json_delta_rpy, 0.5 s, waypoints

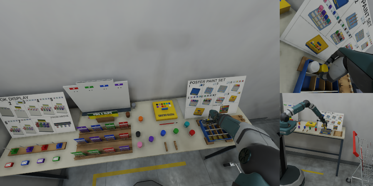R 487 549 51, 15 -8 -99, 44 90 0, 15, tips 15 27 124, 15 68 126, 7 45 63. Base. Head 83 52. Camera -51 248 825, 8 62 -78, 99 -12 0

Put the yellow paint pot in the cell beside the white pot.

{"arm": {"position": {"x": -0.4, "y": -0.5, "z": -3.3}, "rotation": {"roll": 0.1, "pitch": -0.1, "yaw": 0.0}, "grip": 0.19, "thumb": {"thumb_x": -0.2, "thumb_y": -3.5, "thumb_z": -0.2}, "index": {"index_x": -0.5, "index_y": 3.4, "index_z": -0.2}, "middle": {"middle_x": 0.0, "middle_y": 0.0, "middle_z": -0.1}}, "base": {"forward": -0.2, "left": 0.0, "turn_left": 0.0}}
